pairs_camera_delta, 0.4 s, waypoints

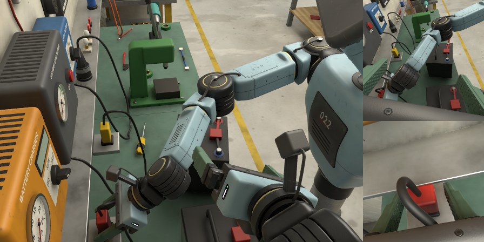R -184 234 735, -76 56 34, -16 -66 74, 62. L 80 66 485, -21 -28 94, 92 27 28, 110. Camera 920, 0 -74 -67

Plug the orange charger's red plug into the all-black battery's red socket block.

R: position x=-2 y=+1 z=+1 rotation rx=-0.3 ry=-0.3 rz=-0.5 grip=-40 | L: position x=-1 y=+1 z=+0
